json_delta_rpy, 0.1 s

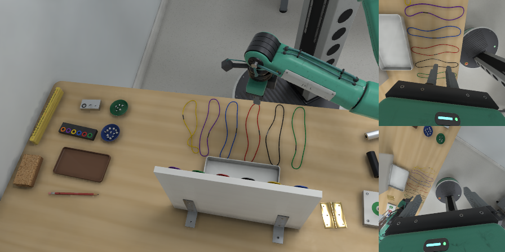R 567 42 493, 0 0 -100, 0 -100 0, 110. L 397 313 177, -1 -1 -100, -73 -68 1, 21. Camera 736 791 1065, -11 -48 -87, -89 43 -12

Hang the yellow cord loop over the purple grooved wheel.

{"right": {"position": {"x": 0.2, "y": -0.2, "z": -0.1}}, "left": {"position": {"x": 13.4, "y": -17.6, "z": -6.5}, "rotation": {"roll": -0.1, "pitch": -0.2, "yaw": 0.0}}}
